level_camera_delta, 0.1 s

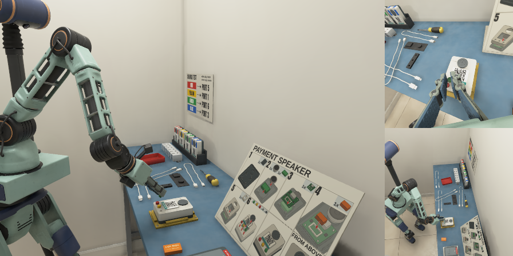R -118 423 880, 44 72 54, 77 0 -64, 11. Base. Camera 1348, 0 22 98, 100 0 0

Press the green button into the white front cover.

R503508466500500500489
